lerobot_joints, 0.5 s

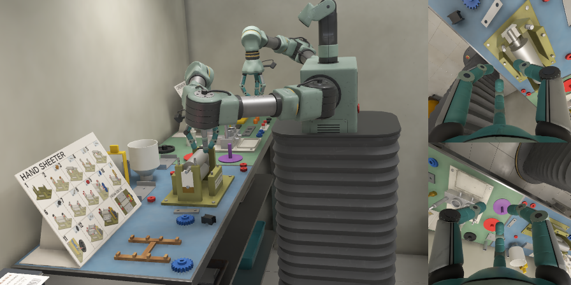R joints 117 73 -91 124 -118 133 99, 345 -358 270, -1 0 -100, 7 100 0, 40, tips 0 -36 147, 21 12 147, -21 13 146. L joints 94 42 -80 120 -123 121 26, 422 172 202, 2 -2 -100, 98 -18 2, 37, tips 0 36 146, 15 -13 149, -21 -12 147. Torso joints 388. Base. Camera -42 1666 669, 26 -92 -28, -96 -26 -7
{"right_j1.pos": 116.9, "right_j2.pos": 72.6, "right_j3.pos": -91.3, "right_j4.pos": 124.0, "right_j5.pos": -118.2, "right_j6.pos": 133.4, "right_j7.pos": 99.0, "right_grip.pos": 28, "right_thumb_x.pos": 0.0, "right_thumb_y.pos": -35.8, "right_thumb_z.pos": 146.6, "right_index_x.pos": 21.1, "right_index_y.pos": 12.2, "right_index_z.pos": 146.5, "right_middle_x.pos": -21.2, "right_middle_y.pos": 12.5, "right_middle_z.pos": 146.3, "left_j1.pos": 94.4, "left_j2.pos": 42.3, "left_j3.pos": -80.1, "left_j4.pos": 119.6, "left_j5.pos": -123.2, "left_j6.pos": 121.1, "left_j7.pos": 26.4, "left_grip.pos": 26, "left_thumb_x.pos": 0.0, "left_thumb_y.pos": 36.0, "left_thumb_z.pos": 146.5, "left_index_x.pos": 14.9, "left_index_y.pos": -12.6, "left_index_z.pos": 149.3, "left_middle_x.pos": -20.7, "left_middle_y.pos": -12.5, "left_middle_z.pos": 147.0, "t1.pos": 387.6, "forward.pos": 0.0, "left.pos": 0.0, "turn_left.pos": 0.0}

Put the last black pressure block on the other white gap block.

{"right_j1.pos": 116.9, "right_j2.pos": 72.6, "right_j3.pos": -91.3, "right_j4.pos": 123.9, "right_j5.pos": -118.3, "right_j6.pos": 133.4, "right_j7.pos": 99.0, "right_grip.pos": 28, "right_thumb_x.pos": 0.0, "right_thumb_y.pos": -35.5, "right_thumb_z.pos": 146.5, "right_index_x.pos": 21.0, "right_index_y.pos": 12.1, "right_index_z.pos": 146.6, "right_middle_x.pos": -21.1, "right_middle_y.pos": 12.4, "right_middle_z.pos": 146.4, "left_j1.pos": 88.7, "left_j2.pos": 55.6, "left_j3.pos": -75.6, "left_j4.pos": 125.5, "left_j5.pos": -126.8, "left_j6.pos": 124.8, "left_j7.pos": 55.2, "left_grip.pos": 26, "left_thumb_x.pos": 0.0, "left_thumb_y.pos": 36.1, "left_thumb_z.pos": 146.6, "left_index_x.pos": 14.8, "left_index_y.pos": -12.6, "left_index_z.pos": 149.3, "left_middle_x.pos": -20.4, "left_middle_y.pos": -12.4, "left_middle_z.pos": 147.0, "t1.pos": 387.6, "forward.pos": -0.1, "left.pos": -0.1, "turn_left.pos": 0.0}
